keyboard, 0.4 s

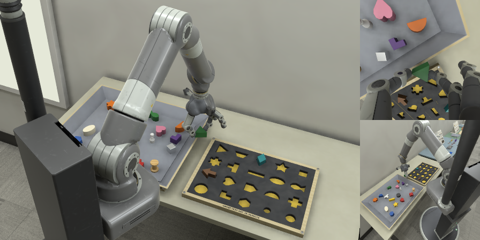R 104 1145 1334, 3 100 2, 84 -4 54, 39, tips 0 -33 176, 30 100 174, 0 30 178, -30 100 173. Base. Camera 2042, 1 64 77, 100 -2 0

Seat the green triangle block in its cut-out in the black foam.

> d73 f14 s29 q4 x15
